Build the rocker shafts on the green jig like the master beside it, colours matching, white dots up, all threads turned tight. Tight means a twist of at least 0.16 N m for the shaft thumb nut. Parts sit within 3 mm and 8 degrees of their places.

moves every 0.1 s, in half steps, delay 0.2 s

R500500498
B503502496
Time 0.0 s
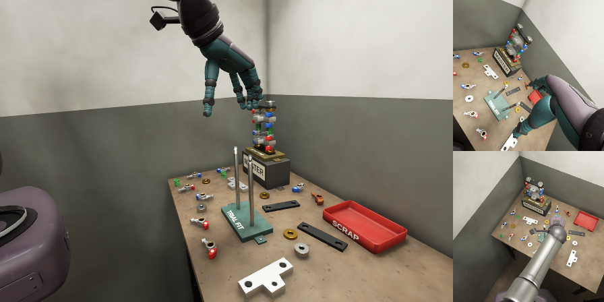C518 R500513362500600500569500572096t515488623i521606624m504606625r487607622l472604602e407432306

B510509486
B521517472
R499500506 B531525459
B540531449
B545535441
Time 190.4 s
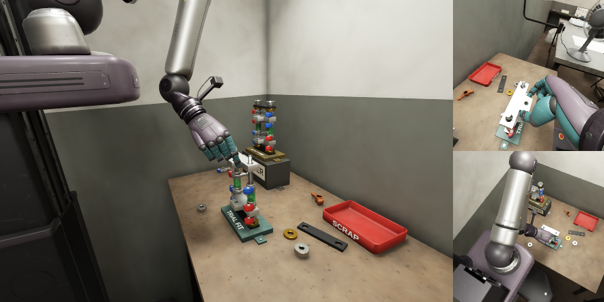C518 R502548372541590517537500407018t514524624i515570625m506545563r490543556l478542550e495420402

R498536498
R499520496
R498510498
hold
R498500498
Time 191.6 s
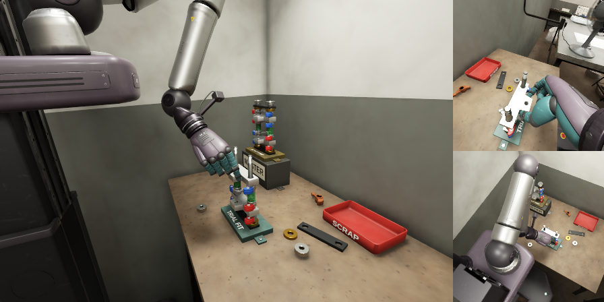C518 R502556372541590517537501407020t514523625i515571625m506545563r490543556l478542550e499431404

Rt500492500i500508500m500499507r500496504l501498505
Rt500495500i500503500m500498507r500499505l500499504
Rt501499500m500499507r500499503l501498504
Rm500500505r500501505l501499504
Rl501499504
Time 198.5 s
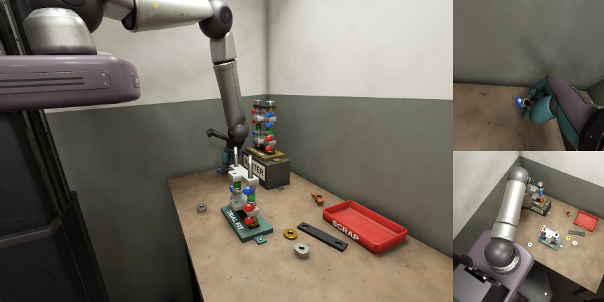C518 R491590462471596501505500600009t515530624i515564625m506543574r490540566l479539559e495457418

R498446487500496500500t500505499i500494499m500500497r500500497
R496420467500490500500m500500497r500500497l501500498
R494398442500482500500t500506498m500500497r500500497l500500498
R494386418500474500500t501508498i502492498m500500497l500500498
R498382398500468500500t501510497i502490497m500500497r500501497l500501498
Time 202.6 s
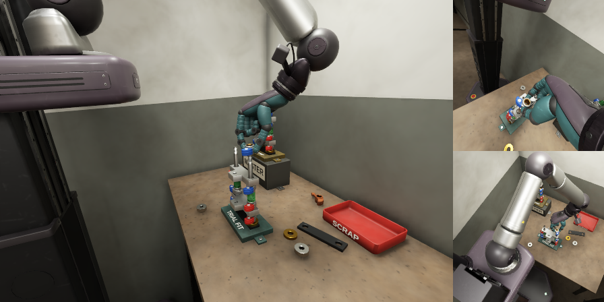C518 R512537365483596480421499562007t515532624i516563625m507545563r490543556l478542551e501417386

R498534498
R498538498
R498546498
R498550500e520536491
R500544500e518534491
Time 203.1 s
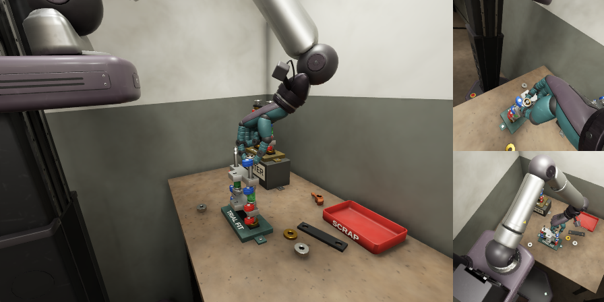C518 R512544365483596480421499562007t515532624i516563625m507545563r490543556l478542551e504422385

R500532498
R500518498
hold
hold
hold
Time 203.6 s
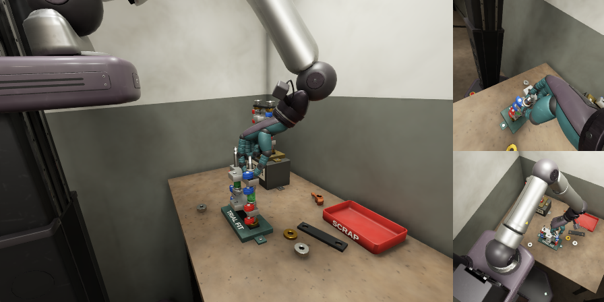C518 R512552365483596480421499562007t516532623i516564625m507545563r490543556l478542551e507428384

hold
Rt501507498i501492498
Rt500499500i500499500
Rt500498500i500502500
Rt500496500i500504500
Rt500492500i500507500m500499503r500499502l500499501
Ri500507500m500499506r500497503l501498505
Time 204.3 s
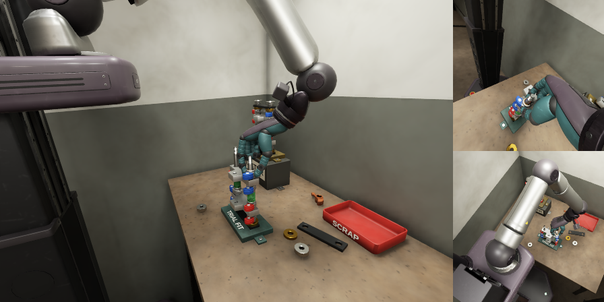C518 R512552365483596480421499562010t516530624i516566625m507545563r490543556l478542551e507428384

Ri499504500r500498506l500499504
Rt499497501m500500506r500499504l501498504
R498490500500502500500m500500506l500499504
R498476502500504498500r500500502l501499504
R502468511500516498500r500500502
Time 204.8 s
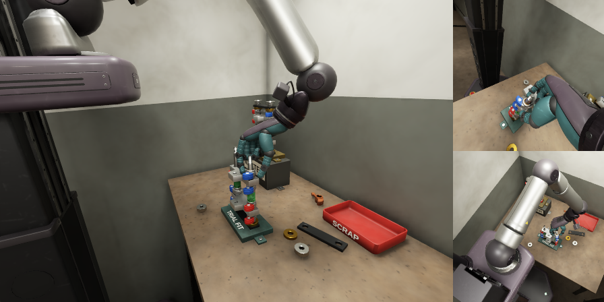C518 R513552365483596480421499562021t515522624i515573625m507544570r490540561l478539556e507428384

R508472524500536498500r500500502
R514482535503556496500m500500501r500500502l500500501
R517490544503570496500r500500502
R518494548503576494500r500500502
R519494550503578494500
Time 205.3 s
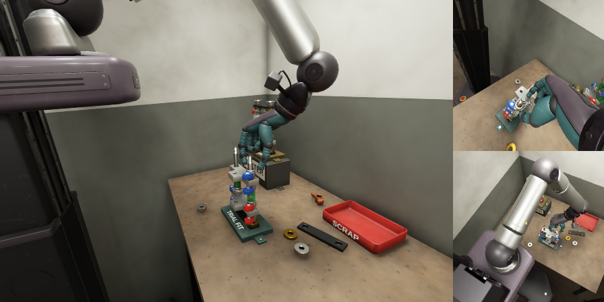C518 R514547369481597484436500577022t515521625i515573625m507543574r490540564l479539559e505424383

R519496552503578494500
R517498550503578494500e492472474
R515498550501580494500e488470476
R510498548501580494500
R506496546499578494500
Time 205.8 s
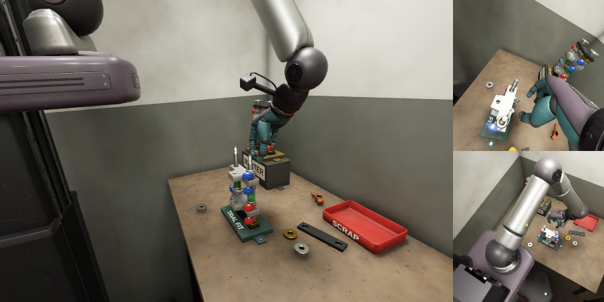C518 R518547380479598496484500599022t515521625i515573625m507543574r490540566l479539560e504420378

R500496543499576494500
R497496540499574494500
R494496535499574496500
R490494533499570496500
R486494530499566496500
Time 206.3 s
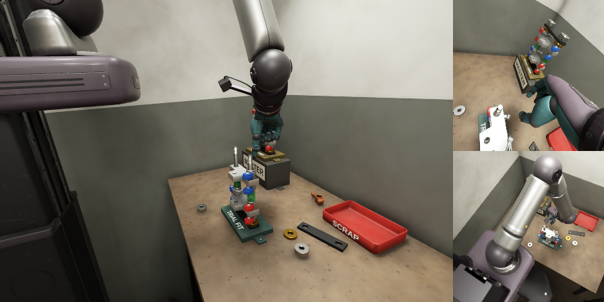C518 R519546390484598507537500593022t515521625i515573625m507543574r490540566l479539560e501413375

R483494525497564495500
R482496523496562497500
R480494521496562497500
R478494520496560497500
R474494518496560497500
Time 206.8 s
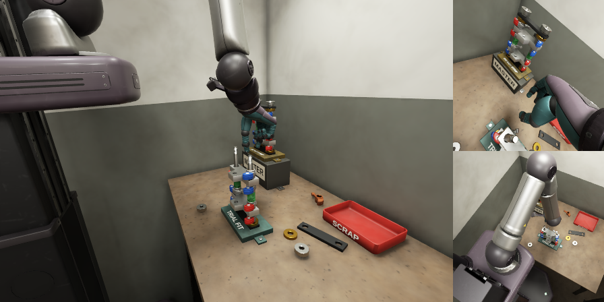C518 R517545396490599511574500567022t515521625i515573625m507543574r490540566l479539560e497409378

R472494517496560497500
R471492515494562497500e450496595
R469492515494562499500e440494597
R469492515494562499500e432494595
R471492515496560499500e425494590
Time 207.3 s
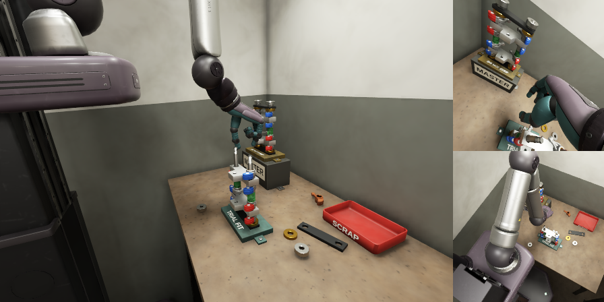C518 R512544400496599512595500532022t515521625i515573625m507543574r490540566l479539560e490407392

R471494513496560499500e420494585
R473494513496558499500e414496580
R475494514496558499500e412496574
R477494514496556499500
R477496512496552501500
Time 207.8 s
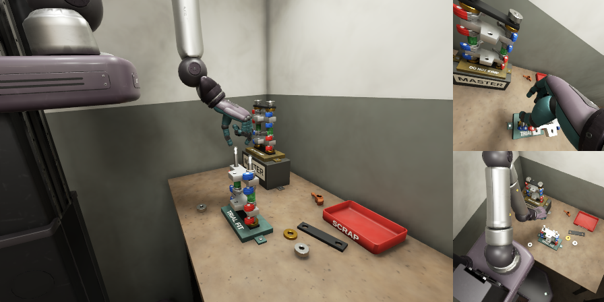C518 R507543404501600509600500491022t515521625i515573625m507543574r490540566l479539560e476406410

R479496513496548501500
R481496513498542502500
R486496512498538500500
R488498510500536500500
R488498510500536500500
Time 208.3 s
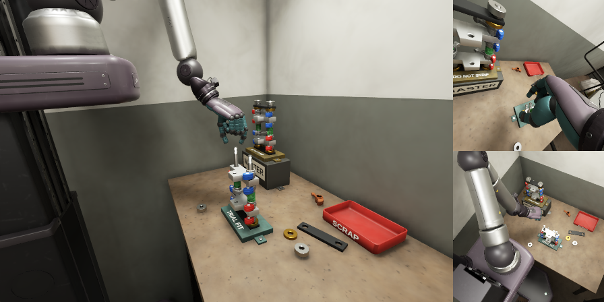C518 R503542406503600506591500458022t515521625i515573625m507543574r490540566l479539560e458406422

R488500512500540502500
R485500514497550504500
R483500513497560504500
R483500517497568506500
R480500519497574506500
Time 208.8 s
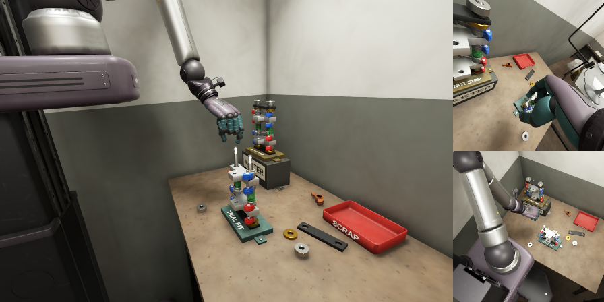C518 R501542409504600504576499435022t515521625i515573625m507543574r490540566l479539560e454406424

R482502521497576508500
R484502520499574508500e551518485
R487504518499568506500e547520486
R487502516499556506500e546518484
R490504510499542504500e544516481
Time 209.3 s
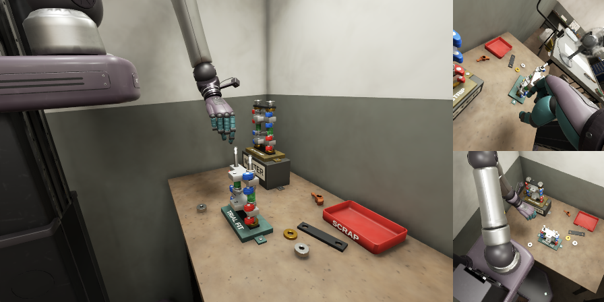C518 R498543413502600501535500406022t515521625i515573625m507543574r490540566l479539560e466407419

R495502507500526502500e535512486
Re520506491
R498500500502506500500
hold
hold
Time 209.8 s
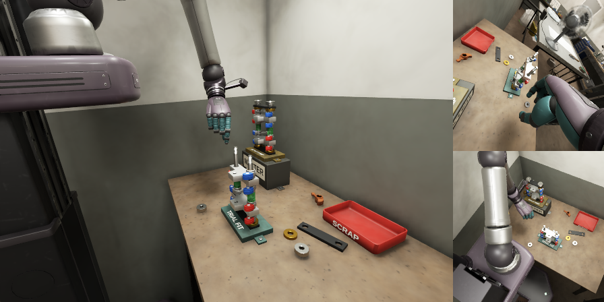C518 R497543416500600500512500401022t515521625i515573625m507543574r490540566l479539560e473410416

hold
Rt505502500i500504500m500500501
Rt528514498i500519499m499501515r500499505l500500501
Rt548535486i503547491m497530546r498509535l500500514
Rt548554469i506556480m497583543r493551554l493523540
Rt522563456i509548475m499601514r493595532l483565537
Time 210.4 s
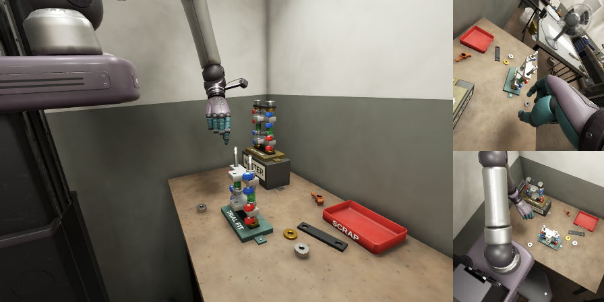C518 R497543416500600500512500401022t523524625i515578625m506543578r490540567l478539560e474410415

Rt495552461i509525481m501577486r495590502l479578513
Rt486530477i506511490r498557478l486558489
Rt492511491i503504495m500511491l497523487
Rt493504499i501503497m500506493r500508492l501508493
R500492502504500499500r500503496l501506495
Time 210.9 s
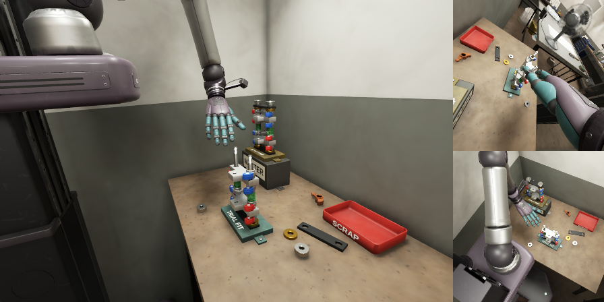C518 R497543416500600500512500401029t562600576i526641600m504647608r483637606l459613594e474410415

R498480510513502496500
R498468534525504494500t498501500m500501499r500500499l500502497e501462462
R496462570538504491500t501500500r500499500e496456457
R494464603547506488500r500499500e490460464
R491466628551506487500r500503496l500499501
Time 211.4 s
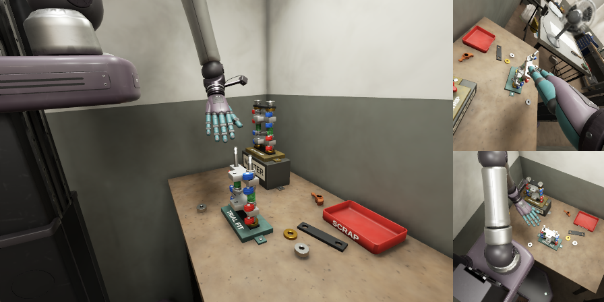C518 R497541418502600506511506401030t556604575i526644597m504653602r483642601l460623586e473407413

R491472641555506488500t499500500l500499501e491480484
R492476647555506486500l500502497e491490494
R500486646555506486500r499504495e492502509
R514496647555506486500l499504495e491514525
R532510640553506487500e498530536
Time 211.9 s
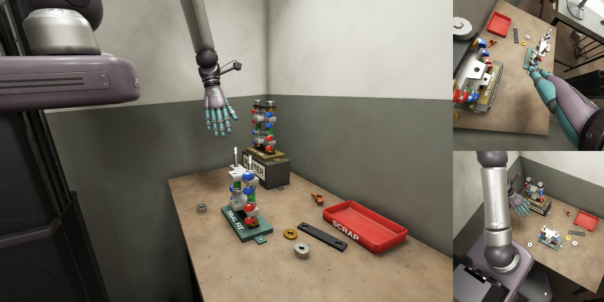C518 R496535444511592539509538408030t555604575i526644597m504653602r483641602l461619590e472401408

R548522627551506489500e504544543
R560530606542506491500e513552543
R564534587536504492500
R565536569528502493500
R563538554523502494500
